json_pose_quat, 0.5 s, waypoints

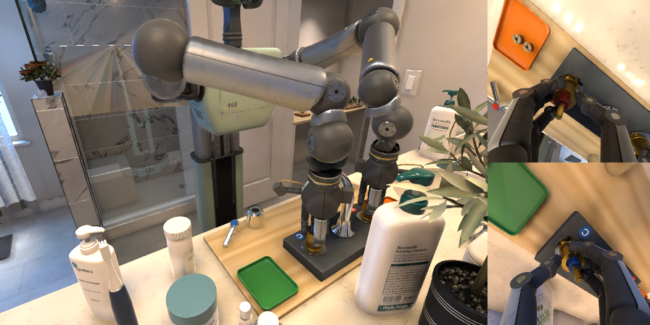R 563 -97 84, -10 10 -99, -74 66 14, 28, tips 0 -19 144, 23 10 143, 0 27 147, -23 11 144. L 562 105 84, -9 12 -99, 54 -83 -15, 28, tips 0 18 144, 23 -13 144, 0 -28 147, -23 -10 144. Base. Camera 863 -468 467, -77 48 -41, 53 85 -1
{"right": {"position": [0.563, -0.097, 0.084], "rotation": [0.025, 0.408, -0.910, -0.065], "gripper": 0.028, "thumb": [0.000, -0.019, 0.144], "index": [0.023, 0.010, 0.143], "middle": [0.000, 0.027, 0.147], "ring": [-0.023, 0.011, 0.144]}, "left": {"position": [0.562, 0.105, 0.084], "rotation": [0.072, -0.955, -0.285, 0.025], "gripper": 0.028, "thumb": [0.000, 0.018, 0.144], "index": [0.023, -0.013, 0.144], "middle": [0.000, -0.028, 0.147], "ring": [-0.023, -0.010, 0.144]}, "base": [0.000, 0.000, 0.000]}

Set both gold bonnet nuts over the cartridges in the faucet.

{"right": {"position": [0.556, -0.099, 0.083], "rotation": [-0.010, -0.134, -0.988, -0.074], "gripper": 0.014, "thumb": [0.000, 0.003, 0.135], "index": [0.023, 0.009, 0.143], "middle": [0.000, -0.004, 0.135], "ring": [-0.023, 0.005, 0.141]}, "left": {"position": [0.556, 0.106, 0.082], "rotation": [0.073, -0.961, 0.265, -0.012], "gripper": 0.014, "thumb": [0.000, -0.003, 0.135], "index": [0.023, -0.006, 0.141], "middle": [0.000, 0.002, 0.135]}}
